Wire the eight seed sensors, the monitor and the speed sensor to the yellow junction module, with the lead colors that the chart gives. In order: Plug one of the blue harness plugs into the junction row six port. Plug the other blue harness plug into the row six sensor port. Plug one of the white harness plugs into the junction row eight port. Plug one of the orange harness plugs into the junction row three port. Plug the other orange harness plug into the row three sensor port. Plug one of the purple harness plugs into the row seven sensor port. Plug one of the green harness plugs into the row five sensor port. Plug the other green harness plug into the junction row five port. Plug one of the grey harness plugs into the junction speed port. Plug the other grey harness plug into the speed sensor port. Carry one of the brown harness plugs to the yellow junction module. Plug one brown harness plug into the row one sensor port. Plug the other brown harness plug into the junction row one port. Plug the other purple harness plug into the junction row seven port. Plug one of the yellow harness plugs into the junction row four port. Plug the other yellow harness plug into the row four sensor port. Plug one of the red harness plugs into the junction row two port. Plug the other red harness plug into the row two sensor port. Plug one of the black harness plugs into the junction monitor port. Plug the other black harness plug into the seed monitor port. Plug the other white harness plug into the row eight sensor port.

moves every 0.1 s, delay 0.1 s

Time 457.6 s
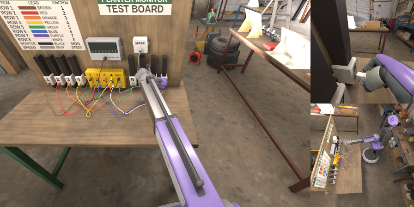C542 R518646466509579561598503482000t512544620i515566623m507533571r492528564l483531556e493610413

R501500506500500506500
R501501504
hold
hold
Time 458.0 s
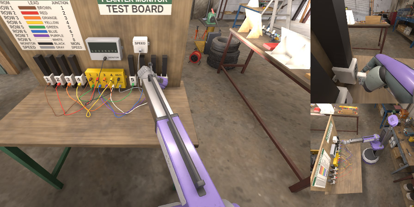C542 R518646466504580561598509481000t512544620i515567623m507533570r492528564l483531556e495608414

hold
hold
Rt512529482i507463485
hold
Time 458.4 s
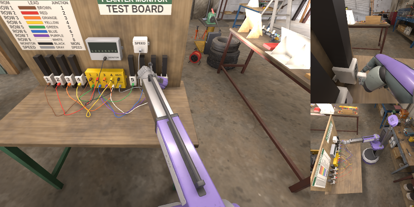C542 R518646466504580560598509481000t512544620i515567623m507533570r492528564l483531556e495608414

hold
hold
Rt513529482i507464486
hold
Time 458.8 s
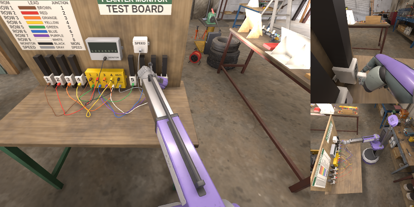C542 R518646466504580560598509481000t512544620i515567623m507533570r492528564l483531556e495608414

Rt509521489i504474492
R501500501t503506498i501492499r500500499
R501500499t500499500i500501500r500500501
Rr499500500
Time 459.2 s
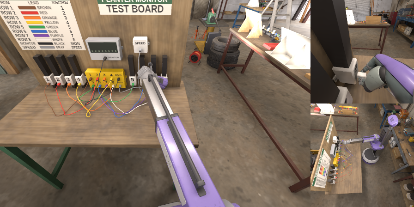C542 R518646466504579561598509481000t512543620i515568623m507533570r492528564l483531556e496607414

Rt500499500r500500499
Ri500501500r500500499
R501497498t500497500i500503500
R501490492t501489500i500508499m500500503r500500503l500500502
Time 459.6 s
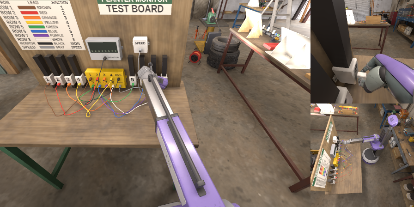C542 R518646466504579561598509481000t512541620i515570623m507533570r492528565l483531556e496607413

R504480485t503484501i500508500m500501510r499501506l499500508
R513469475i500504500m500501507l500500506
R524461467m500502510r499502508l500501509
R534461464t501494501i500502500m500502505r500502506l500501505
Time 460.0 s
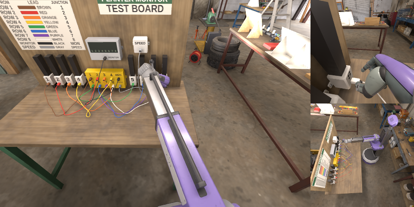C542 R523634456504579561598510481015t514526621i515577623m507534579r492529572l483531563e500598404

R539465466t501492501i500506500m500503505r500502506l499502504
R541467467t501489500i500509499m499501503l500501502
R539469468t500489500i500509499m499501503l500500504
R528477477t500493500
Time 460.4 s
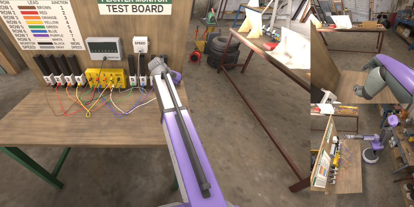C542 R539620442503579561598510482030t515515622i515585623m506536585r492531578l482532568e514586390

R516487487i500502500m500500502
R507494495i500499500
Ri500497501m500500501
hold
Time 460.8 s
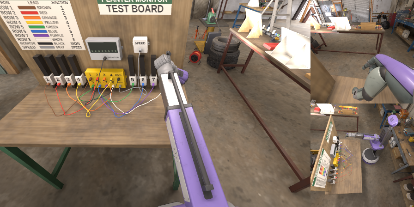C542 R543617439503579561598510482035t515512622i515587622m506536586r492531578l482532570e518584387

Ri500497501
hold
hold
hold
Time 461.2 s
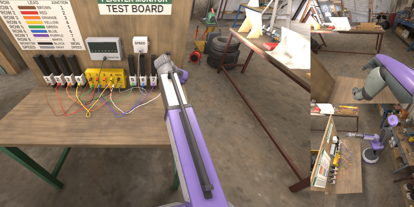C542 R543617439504579561598510481033t515512622i515584623m506536587r492531578l482532570e517584387

hold
hold
hold
hold
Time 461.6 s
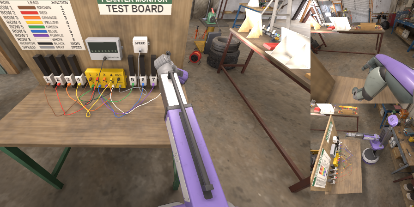C542 R543617439504579561598510481033t515512622i515584623m506536587r492531578l482532570e517584387

hold
hold
hold
hold
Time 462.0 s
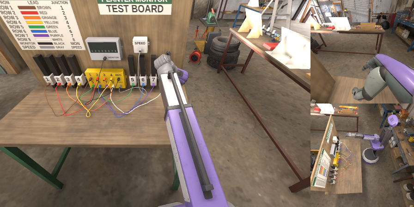C542 R543617439504579561598510481033t515512622i515584623m506536587r492531578l482532570e517584387

done
